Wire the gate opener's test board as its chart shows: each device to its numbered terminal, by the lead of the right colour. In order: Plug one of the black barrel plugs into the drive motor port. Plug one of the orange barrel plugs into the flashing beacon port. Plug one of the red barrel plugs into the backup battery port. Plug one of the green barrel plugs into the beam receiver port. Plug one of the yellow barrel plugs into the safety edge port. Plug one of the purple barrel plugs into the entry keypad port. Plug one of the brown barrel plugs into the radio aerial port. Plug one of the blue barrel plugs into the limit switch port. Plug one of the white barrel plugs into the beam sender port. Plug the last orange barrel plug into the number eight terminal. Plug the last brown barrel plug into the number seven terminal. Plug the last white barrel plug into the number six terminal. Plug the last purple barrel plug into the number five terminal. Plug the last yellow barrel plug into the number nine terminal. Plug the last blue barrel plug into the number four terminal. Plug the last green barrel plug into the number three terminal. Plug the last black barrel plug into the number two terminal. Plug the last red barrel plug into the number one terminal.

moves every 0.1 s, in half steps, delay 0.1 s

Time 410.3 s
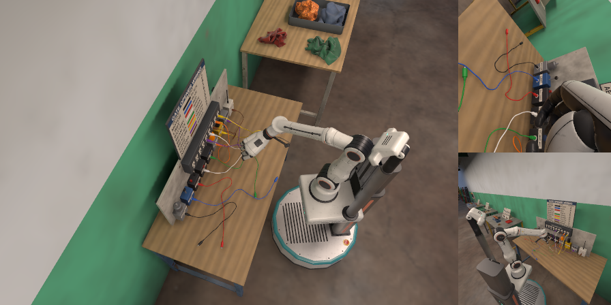C560 R509904477469589534431504427014t524542654i525591656m509562605r486557594l469555584e628810426

R540534453515440466500
R542536455513440464500
R539534457511444465500
R541536457511444465500
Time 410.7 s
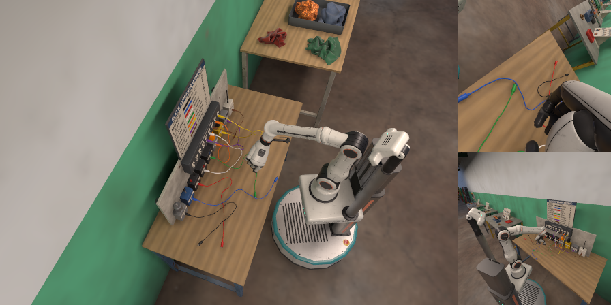C560 R519912466477592533475527407014t524542654i525591656m509562605r486557594l470555584e624809430

R541536459511444465500
R542540462509442463500
R542542464508444461500
R540544465510444459500
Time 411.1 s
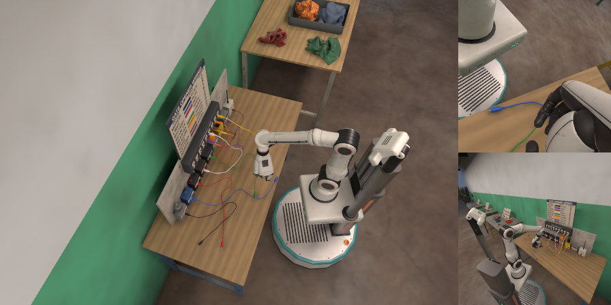C560 R530921458487593534525536410014t524542654i525591656m509562605r486557594l470555584e616809434

R535544468510448459500
R530548471508450459500
R527554475508452459500
R525556478508456459500
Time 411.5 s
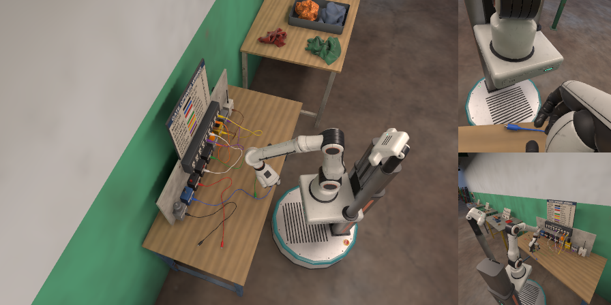C560 R539932451501592539569527433014t524542654i525591656m509562605r486557594l470555584e601811436

R522556484505470464500
R518554491502484472500
R514538501499496484500
R511526504500500490500
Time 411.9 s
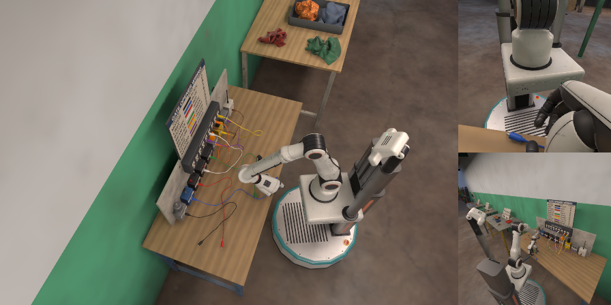C560 R544943449516588544585510449014t524542654i525591656m509562605r486557594l470555584e581817434

hold
hold
hold
hold
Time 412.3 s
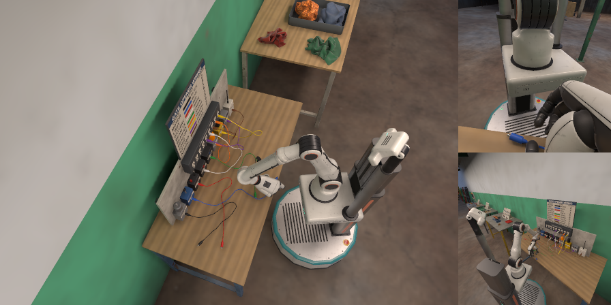C560 R545946449518588544586508449014t524542654i525591656m509562605r486557594l470555584e577819434

R509506516
R518514530498502500500
R522520535
R520524531
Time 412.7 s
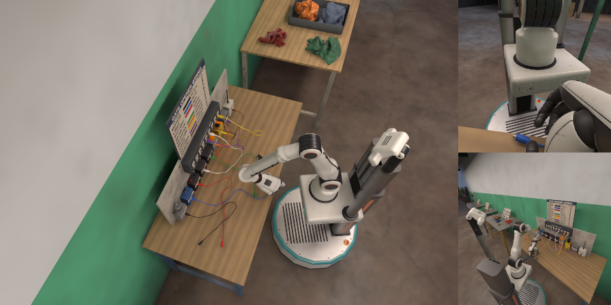C560 R547948454519588543585507448014t524542654i525591656m509562605r486557594l470555584e577819435

R513526519
R505528507
R500524500
R500520498500500502500
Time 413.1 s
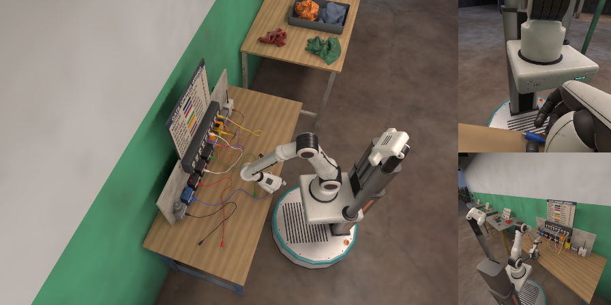C560 R549954457519588543585507448014t524542654i525591656m509562605r486557594l470555584e575820437

R502510500
hold
hold
hold
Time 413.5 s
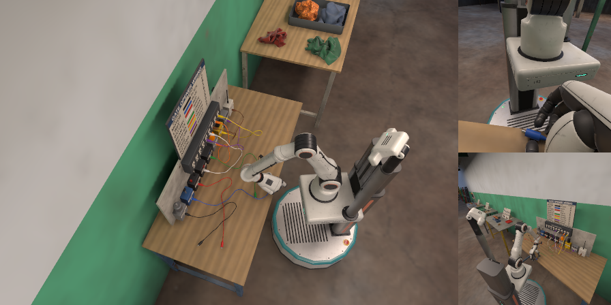C560 R549956457519588543585507448014t524542654i525591656m509562605r486557594l470555584e573821437

Rt500502500i500498500
Rt500505500i500496500
Ri500496500
Ri500495500
Rt500502500i500495500
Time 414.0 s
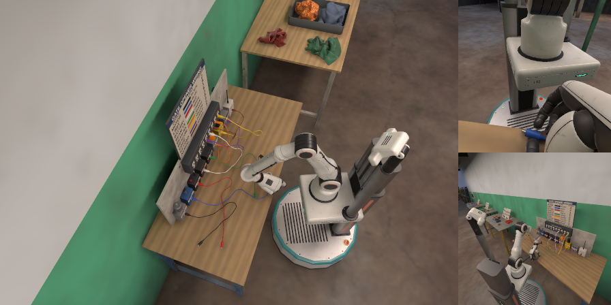C560 R549956457519588543585508448008t524546654i525588656m509562605r486557594l470555584e573821438

Rt500502500i500495500
Rt500502500i500495500
Rt500503500i500495500
Rt500504500i500495500
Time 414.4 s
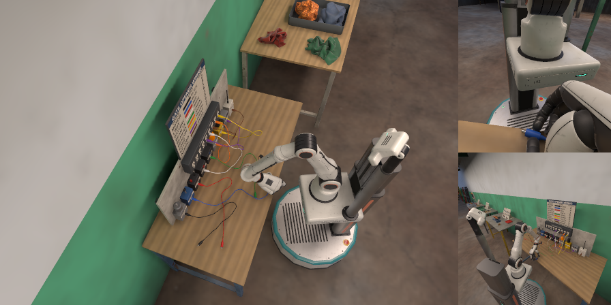C560 R549956457519588543585508448003t524548654i525583657m509562605r486557594l470555584e573821437

Rt500504500i500495500
Rt500500499i500498499
Rt501503498i501496497m500500498r500501497l501501498
Rt501507496i501493495m500500495r500500496l501501496
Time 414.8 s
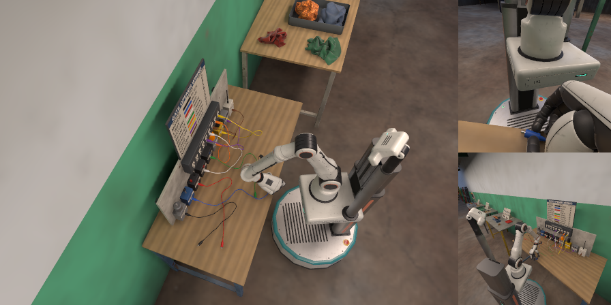C560 R549956457519588543585508448000t524550655i526580658m509562605r486557594l470555584e573821437

Ri501492496r500500496
Rt501509497m500500495r500500496l501501496
Rm500500496r500500496l501501497
Ri501492496m500500496r500500496l501501497
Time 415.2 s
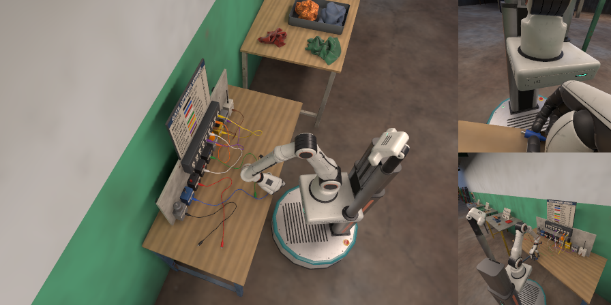C560 R549956457519588543585508448000t524550654i526579656m509562600r486557589l470556580e573821438

Ri502491496m500500496r500501496l500501497
Rm500500496r499501496l500500497
R500498500t502510495i502490495m500500496r499501496l500501497
R495490495499498504500t502511495m500500496r499501496l500501497
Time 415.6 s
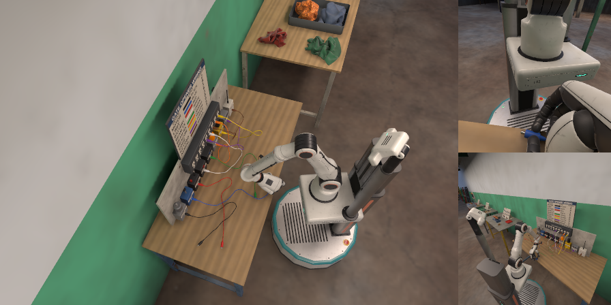C560 R549956457519588543585508448000t524551655i526579657m509562594r486558584l470558576e573821437

R490478490500496508500t502512495i502489494m500501497
R479460482500496518500m500502498r500502498l500501498
R467448473501500527500m500502498
R462452474499518535500r500502499
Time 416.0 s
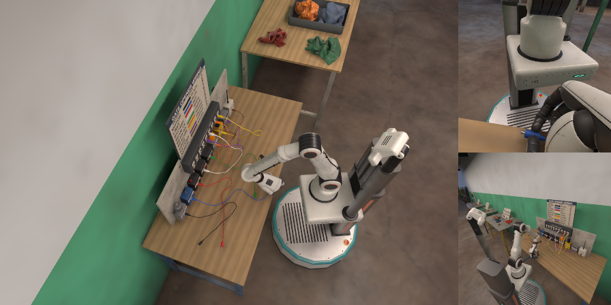C560 R546951454511589544585514450000t524551655i527579657m510563590r486559580l469559573e580818436

R459462480496536542500
R458468487493546544500
R457474491492550541500
R455480491490552541500
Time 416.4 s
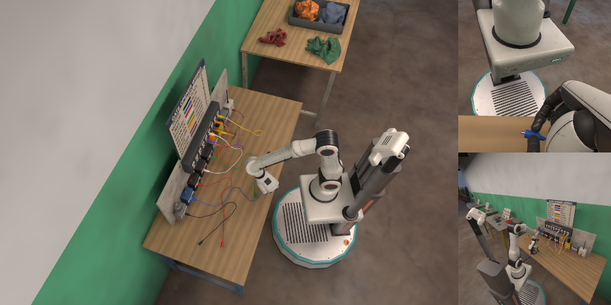C560 R535942449494590542564536432000t524551655i527579657m510564589r486560580l469559572e597812436

R453482493490552539500
R450482494491552537500
R450484494489550533500
R446486493489552535500
